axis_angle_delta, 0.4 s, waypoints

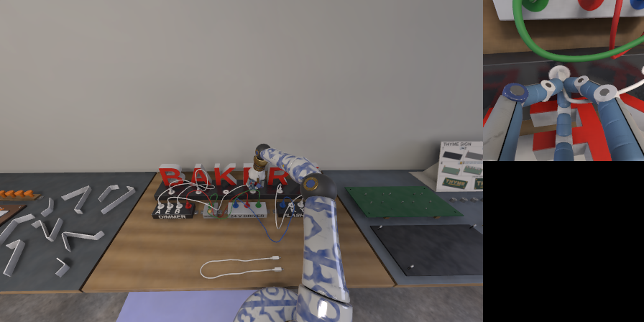R 679 71 78, 10 14 -99, 51 84 17, 2, tips 0 -9 144, 8 4 146, -6 5 146. Base. Camera 26 149 717, 82 -2 -58, -2 -100 0

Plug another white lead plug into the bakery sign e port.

position: -0.1 0.0 -0.1; rotation: 0.19 0.98 0.02 0.5; gripper: 0.0; thumb: 0.0 0.1 -0.1; index: -0.6 -0.3 -0.5; middle: 0.5 -0.4 -0.5
base: 0.0 0.0 0.0
